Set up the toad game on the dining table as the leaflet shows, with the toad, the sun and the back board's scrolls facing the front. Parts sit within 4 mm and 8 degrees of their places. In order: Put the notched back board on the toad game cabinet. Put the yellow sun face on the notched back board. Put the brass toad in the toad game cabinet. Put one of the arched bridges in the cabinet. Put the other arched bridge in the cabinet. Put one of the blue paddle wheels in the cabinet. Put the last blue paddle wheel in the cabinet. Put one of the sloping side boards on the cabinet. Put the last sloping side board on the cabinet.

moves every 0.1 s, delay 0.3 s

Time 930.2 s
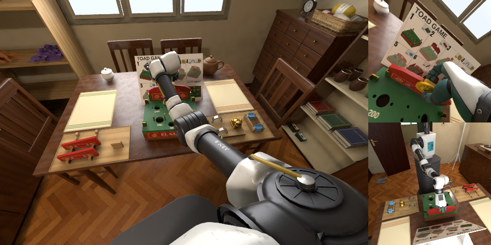C550 R482625421499600501491499600037t515521624i523572625m506572625r490541563l478539558e508593321 E470548

Rr500499501
R500491498t500488500i500512500m500512500
R500480498t500484500i500516500m500516500
R505468497
R516463493
R524469490501495500500
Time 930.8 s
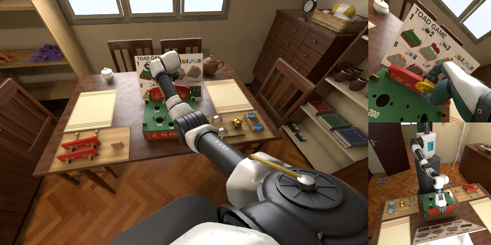C550 R482623421499600501491499600049t515515625i523579625m506579625r490540566l478539560e508593321 E470548

R525482489501488499500
R526495489501482498500
R530499488501479498500
R536501486501479499500
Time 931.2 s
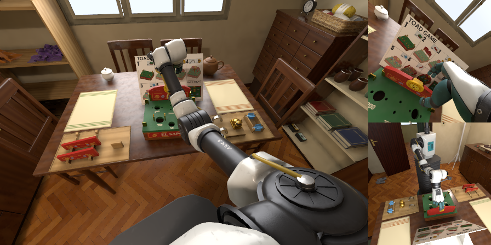C550 R489611419499600502487498599068t515505624i523588625m506588625r490540566l478539560e511593322 E470548

R540501484501479499500
R542502483501479499500
R543502482501478499500
R543503483501478499500
